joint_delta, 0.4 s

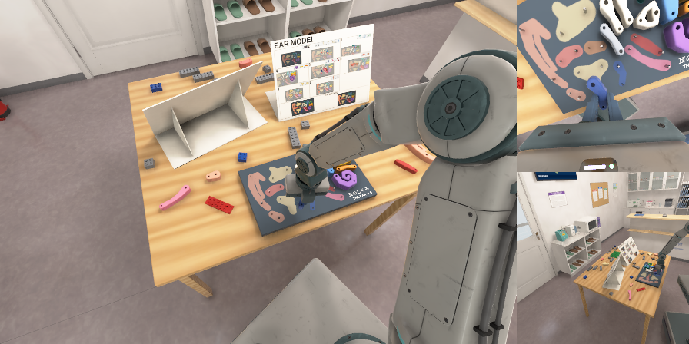R joints -41 38 20 120 -29 26 32, 288 361 93, 0 0 -100, 78 -63 0, 16. Torso joints 521. Base. Head 48 58. Camera -30 202 788, 35 39 -85, 74 -67 0

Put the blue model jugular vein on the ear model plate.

R547535482473484491499492 E499500
